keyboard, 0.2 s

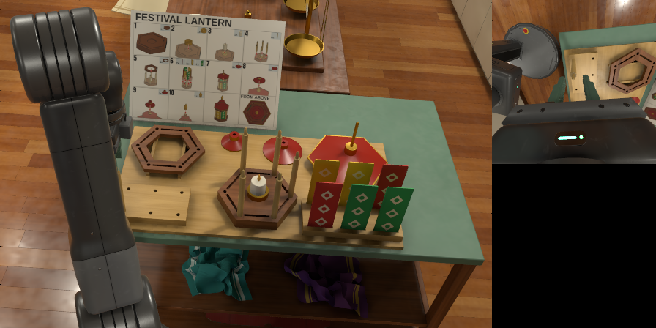R -233 839 832, 0 100 0, 4 0 100, 34. Base. Camera 1039, 4 71 71, 100 -6 0

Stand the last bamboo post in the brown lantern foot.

> d1 f10
